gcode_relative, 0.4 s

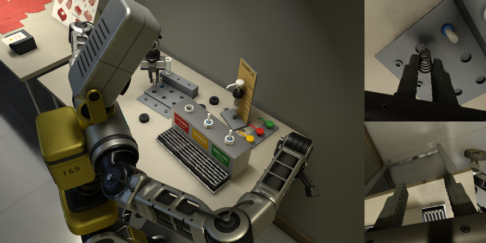R 449 -340 244, 0 0 -100, -96 -29 0, 50. L 364 481 84, 1 0 -100, 91 -41 0, 18. Base. Camera -2 -694 1062, 28 64 -72, 92 -40 0

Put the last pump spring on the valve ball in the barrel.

T2 G91 G1 X41.3 Y20.8 Z79.4 A-0.1 B-0.2 C-4.3 S14.6
